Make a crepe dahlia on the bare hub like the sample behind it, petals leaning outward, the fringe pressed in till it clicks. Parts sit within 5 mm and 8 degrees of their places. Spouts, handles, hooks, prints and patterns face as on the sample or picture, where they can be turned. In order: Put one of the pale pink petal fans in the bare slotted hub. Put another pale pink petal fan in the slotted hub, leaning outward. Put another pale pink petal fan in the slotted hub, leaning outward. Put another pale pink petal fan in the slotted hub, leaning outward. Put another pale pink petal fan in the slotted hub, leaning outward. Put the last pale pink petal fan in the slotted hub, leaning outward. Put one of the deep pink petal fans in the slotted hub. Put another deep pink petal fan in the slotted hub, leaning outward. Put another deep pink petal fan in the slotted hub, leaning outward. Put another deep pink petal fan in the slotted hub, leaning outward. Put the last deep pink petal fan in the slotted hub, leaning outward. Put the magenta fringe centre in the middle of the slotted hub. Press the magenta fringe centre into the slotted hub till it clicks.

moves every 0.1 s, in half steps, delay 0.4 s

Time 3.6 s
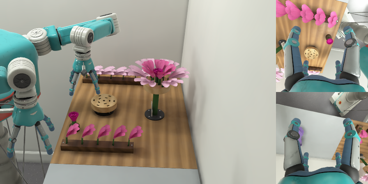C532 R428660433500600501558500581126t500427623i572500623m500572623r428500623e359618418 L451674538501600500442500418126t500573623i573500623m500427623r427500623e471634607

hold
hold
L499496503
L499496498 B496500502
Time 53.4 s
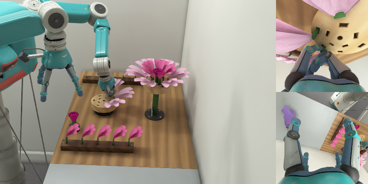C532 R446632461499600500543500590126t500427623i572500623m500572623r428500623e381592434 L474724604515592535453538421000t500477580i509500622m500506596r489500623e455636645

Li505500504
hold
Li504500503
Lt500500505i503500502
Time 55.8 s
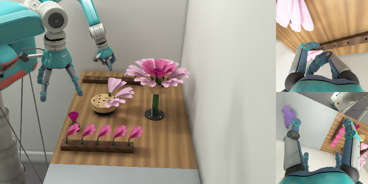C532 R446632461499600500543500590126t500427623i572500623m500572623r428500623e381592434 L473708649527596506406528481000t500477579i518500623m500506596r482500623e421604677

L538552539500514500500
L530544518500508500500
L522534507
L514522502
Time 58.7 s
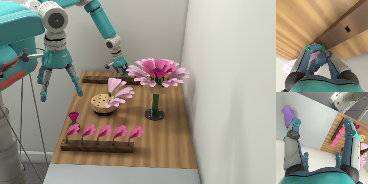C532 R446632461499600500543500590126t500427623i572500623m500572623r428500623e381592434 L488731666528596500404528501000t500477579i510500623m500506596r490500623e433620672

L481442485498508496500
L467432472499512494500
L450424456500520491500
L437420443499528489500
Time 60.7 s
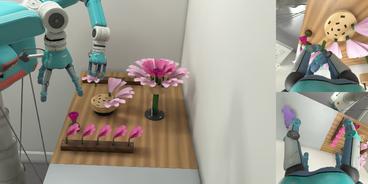C532 R446632461499600500543500590126t500427623i572500623m500572623r428500623e380592434 L458698586487592463530539587000t500477579i509500623m500506596r491500623e441615665

L507544501500508500500
L504526503499504498500
L501510502
hold
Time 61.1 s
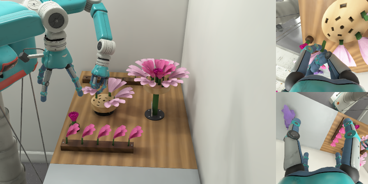C532 R446632461499600500543500590126t500427623i572500623m500572623r428500623e380592434 L460713583480592466545539580000t500477580i509500623m500506596r491500623e447625658

hold
hold
L498500501500500496500
L498504501498498492500
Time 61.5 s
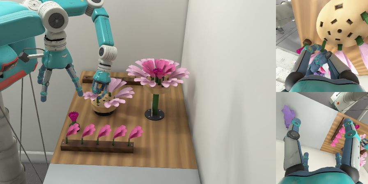C532 R446632461499600500543500590126t500427623i572500623m500572623r428500623e380592434 L461716583480592466546539579000t500477579i509500623m500506596r492500623e448627657

L498506501499498494500
L499506498
L498508496
L498508496
L497508499
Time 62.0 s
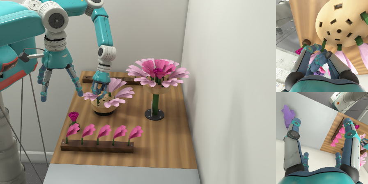C532 R446632461499600500543500590126t500427623i572500623m500572623r428500623e381592434 L461717583484592465547538580000t500477579i509500623m500506596r492500623e448627658

L498508501
L499506503
hold
hold
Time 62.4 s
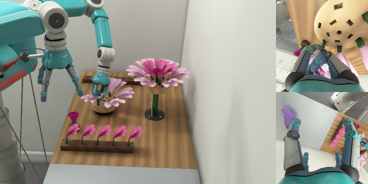C532 R446632461499600500543500590126t500427623i572500623m500572623r428500623e381592434 L461719582484593466547538580000t500477579i509500623m500506596r492500623e448629657

L498500501
hold
hold
L500504500
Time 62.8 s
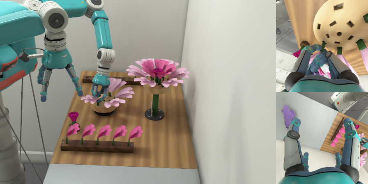C532 R446632461499600500543500590126t500427623i572500623m500572623r428500623e381592434 L461720583484593466547538580000t500477579i509500623m500506596r492500623e448629657

L500508500
L498514501e505504493
L496516502
L498512501
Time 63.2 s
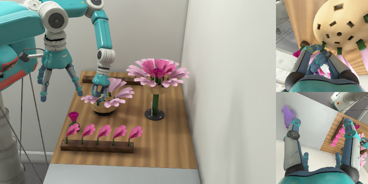C532 R446632461499600500543500590126t500427623i572500623m500572623r428500623e381592434 L461721583484593466547538580000t500477579i509500623m500506596r492500623e448630657

L498508501
hold
hold
hold
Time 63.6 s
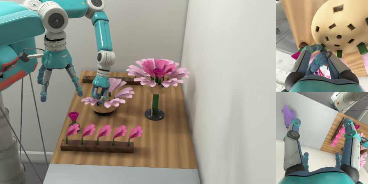C532 R446632461499600500543500590126t500427623i572500623m500572623r428500623e380592434 L461723583484593466547538580000t500477579i509500623m500506596r492500623e449631656

Li498500498r502500498
Li508500500r492500500
hold
Li508500499r492500499
Li507500500r491500500
Li504500501r495500501
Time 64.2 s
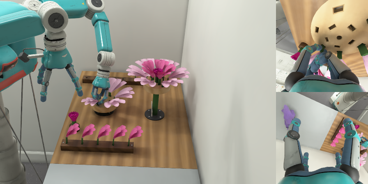C532 R446632461499600500543500590126t500427623i572500623m500572623r428500623e381592434 L461724583484593466547538580000t500477579i510500622m500506596r490500622e449631656

Li502500501r498500501
Li500500501
hold
hold
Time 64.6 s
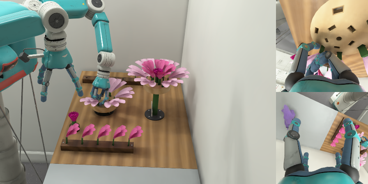C532 R446632461499600500543500590126t500427623i572500623m500572623r428500623e381592434 L461724583484593466547538580000t500477579i518500622m500506596r482500622e449631655

hold
L500490500
L501482502
L504464507
L504446512499500503500
L507434523500492504500
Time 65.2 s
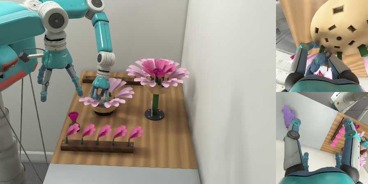C532 R446632461499600500543500590126t500427623i572500623m500572623r428500623e381592434 L461723583484593466547538580000t500477579i518500623m500506596r481500623e449631656

L511430539502478504500
L517440563504458503500
L519456585505440502500
L523476605507422501500
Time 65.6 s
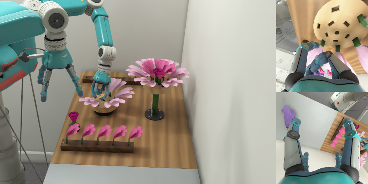C532 R446632461499600500543500590126t500427623i572500623m500572623r428500623e381592434 L462714586484592465545538581000t500477579i518500623m500506596r481500623e446625659

L526488615507410501500
L526494620508404503500
L527494619508404503500
L531496617508406503500
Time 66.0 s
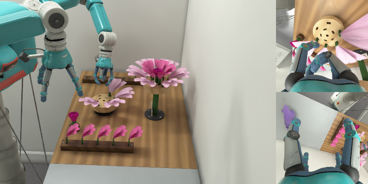C532 R446632461499600500543500590126t500427623i572500623m500572623r428500623e381592434 L468704606501594465498535594000t500477579i518500623m500506596r481500623e434613670

L535502615506408503500
L542514607505416504500
L552526597504426503500
L566538588501436502500
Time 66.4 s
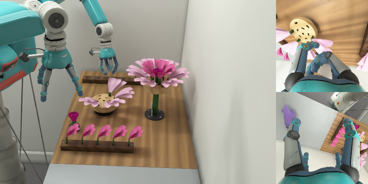C532 R446632461499600500543500590126t500427623i572500623m500572623r428500623e381592434 L475704632520596478436530571000t500477579i518500623m500506596r481500623e422605676

L573548580500442500500
L570552570502450499500e552546478
L564552559502460499500e552548473
L558546542502472499500e544552475
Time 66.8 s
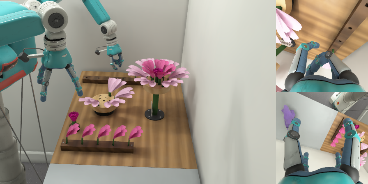C532 R446632461499600500543500590126t500427623i572500623m500572623r428500623e381592434 L485709651525596490410527534000t500477579i518500623m500506596r481500623e423607676

L542548530500482500500
L531540516500490500500
L521532505
L513520500
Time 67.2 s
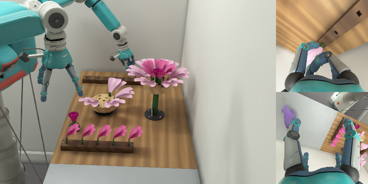C532 R446632461499600500543500590126t500427623i572500623m500572623r428500623e380592434 L499721664527596499404527505000t500477579i518500623m500506596r481500623e434618671

L509512500
hold
hold
hold
